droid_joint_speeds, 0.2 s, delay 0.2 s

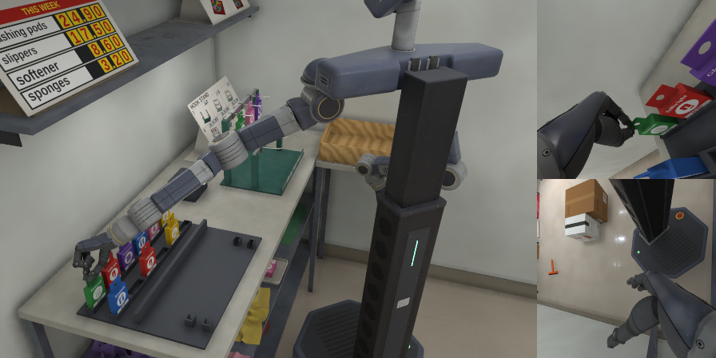R joints -18 -16 -14 90 -15 -109 -73, 147 -228 -21, -10 -90 -43, -49 42 -76, 96, tips 15 -12 123, 21 106 124, 4 106 125, -13 107 122, -28 104 102. L joints 83 65 76 28 -20 -33 -97, 23 909 121, -31 41 -86, -60 -78 -16, 0, tips 15 -39 124, 18 -51 126, 6 -44 72, -10 -40 63, -21 -39 57. Torso joints 672. Base. Camera -965 815 944, 79 -33 -51, -38 -92 1

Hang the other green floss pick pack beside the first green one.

[0.00, 0.00, 0.00, 0.00, 0.00, 0.00, 0.00, 0.00, 0.000, 0.000, 0.000, 0.000, 0.000, 0.000, 0.000, 0.000, 0.000, 0.000, 0.000, 0.000, 0.000, 0.000, 0.000, -0.20, 0.18, -0.01, 0.46, -0.18, -0.38, 0.17, 1.00, 0.000, 0.000, 0.000, 0.000, 0.000, 0.000, 0.000, 0.000, -0.007, 0.000, 0.000, -0.007, -0.001, 0.001, -0.005, 0.001, 0.000, 0.000, 0.00]
